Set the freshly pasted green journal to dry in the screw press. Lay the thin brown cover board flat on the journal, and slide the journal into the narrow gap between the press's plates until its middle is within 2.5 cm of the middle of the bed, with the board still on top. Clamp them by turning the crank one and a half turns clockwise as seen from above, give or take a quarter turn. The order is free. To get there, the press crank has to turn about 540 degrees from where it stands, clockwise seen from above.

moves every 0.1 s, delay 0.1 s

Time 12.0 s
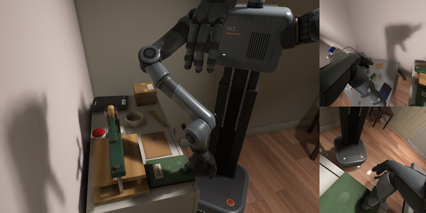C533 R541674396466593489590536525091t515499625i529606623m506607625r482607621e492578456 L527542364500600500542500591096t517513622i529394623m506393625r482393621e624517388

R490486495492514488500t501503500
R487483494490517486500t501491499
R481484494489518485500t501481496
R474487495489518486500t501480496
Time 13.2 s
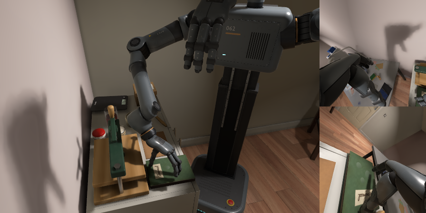C533 R507668392500594467593488465096t517487622i529606623m506607625r482607621e478578490 L527542364500600500542500591096t517513622i529394623m506393625r482393621e623517388

R492504500
hold
hold
R499502500t500497499
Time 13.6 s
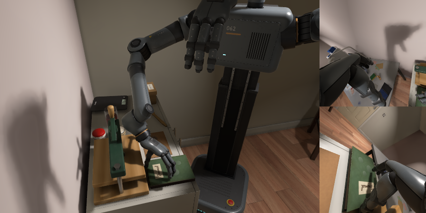C533 R503669392500594466593487465096t517489622i529606623m506607625r482607621e478579490 L527542364500600500542500591096t517513622i529394623m506393625r482393621e623517388

hold
Rt500496499
hold
Rt500496498
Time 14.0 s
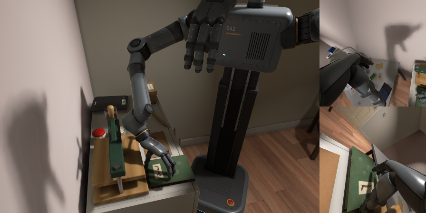C533 R503669392500594466593487465096t517489622i529606623m506607625r482607621e478579490 L527542364500600500542500591096t517513622i529394623m506393625r482393621e623517388

hold
Rt500496498
Rt500497499
Rt500498499
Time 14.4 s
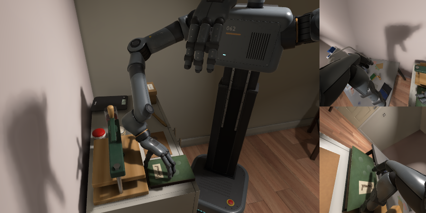C533 R503669392500594466593487465096t517488621i529606623m506607625r482607621e478579490 L527542364500600500542500591096t517513622i529394623m506393625r482393621e623517388

Rt500499500
Rt501500500
Rt501501500
Rt501502501
Rt501503501
Rt501503501
Rt501504501
Rt501504501
Rt501503501
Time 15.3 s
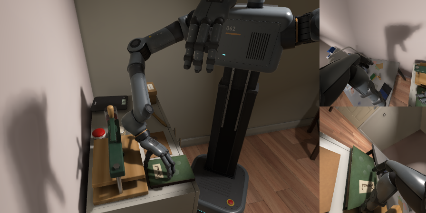C533 R503669392500594467593488465096t517490622i529606623m506607625r482607621e478579490 L526542364500600500542500591096t517513622i529394623m506393625r482393621e623517388

Rt501502500
hold
hold
hold
hold
hold
hold
hold
hold
hold
Rt502502501
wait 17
R501502500
R501503500
R503504500
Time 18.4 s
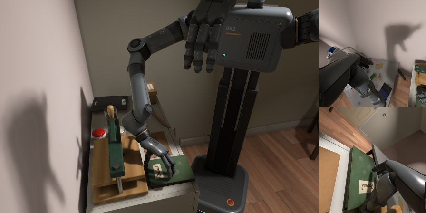C533 R503669392500594467593488465096t517490622i529606623m506607625r482607621e478579490 L527542364500600500542500591096t517513622i529394623m506393625r482393621e623517388

R508504499
R512503498t502502500
R515503498
R517503498
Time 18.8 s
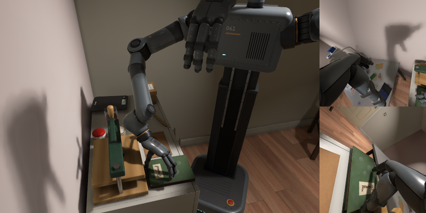C533 R504670392499594467593489465096t516487621i529606623m506607625r482607621e478579489 L526542364500600500542500591096t517513622i529394623m506393625r482393621e623517388

R516503498t504504501
R517502498 L501500500
R518502498t505506502 L501500500
R515503499
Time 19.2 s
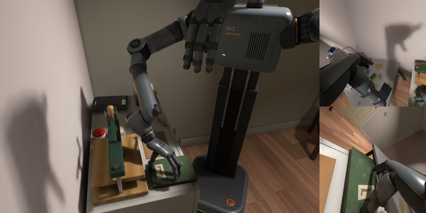C533 R509670391499594467593489465096t515486620i529606623m506607625r482607621e478579488 L526542364500600500542500591096t517513622i529394623m506393625r482393621e623517388

R509503499t506506502
R505503500
hold
Rt506507502
hold
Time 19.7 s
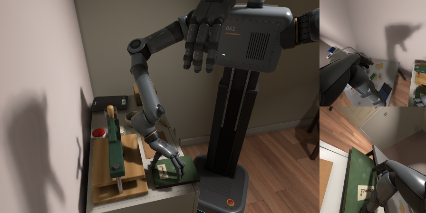C533 R511670391498594466593489465096t516485620i529606623m506607625r482607621e479579488 L526542364500600500542500591096t517513622i529394623m506393625r482393621e623517388

Rt507507502
L501500499
hold
hold
hold
hold
hold
hold
Rt507506502
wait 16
Rt507506501
R506503501
R510503500
R514503499
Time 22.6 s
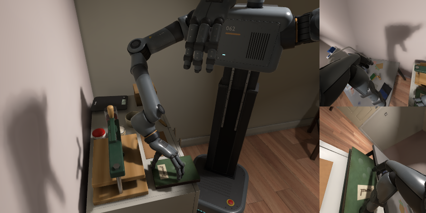C533 R511670391498594466593489465096t517485620i529606623m506607625r482607621e478579488 L526542364500600500542500591096t517513622i529394623m506393625r482393621e623517388

R517503499t507507502
R514503499
R508503500
R504503501
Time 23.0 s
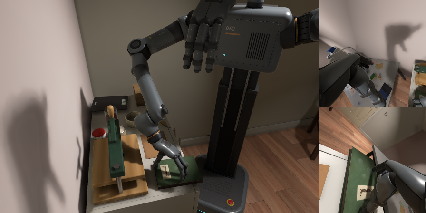C533 R515670390498594466593490465096t518483620i529606623m506607625r482607621e479579487 L526542364500600500542500591096t517513622i529394623m506393625r482393621e623517388

R503503501t506509503
Rt505508502
hold
hold
hold
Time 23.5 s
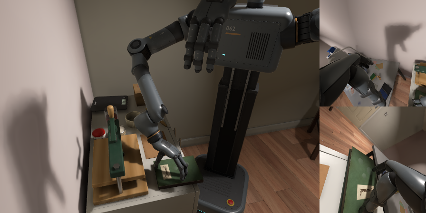C533 R514669390498594466593489465096t518485621i529606623m506607625r482607621e479579487 L527542364500600500542500591096t517513622i529394623m506393625r482393621e623517388

Rt504507502
hold
hold
Rt504507502
Rt503507502
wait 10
Rt503507501
hold
hold
hold
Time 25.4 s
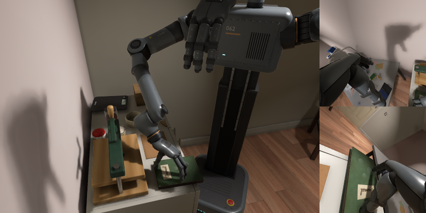C533 R514670391498594467593489465096t517486620i529606623m506607625r482607621e479579487 L526542364500600500542500591096t517513622i529394623m506393625r482393621e623517388

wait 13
Rt504506502
hold
hold
hold
hold
hold
hold
hold
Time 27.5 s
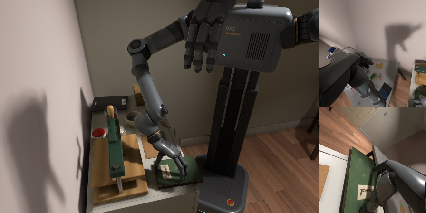C533 R514670391499594467593489465096t517485621i529606623m506607625r482607621e479579487 L527542364500600500542500591096t517513622i529394623m506393625r482393621e623517388

hold
R497495500
R494490503
R491487509
R487485518t498498500
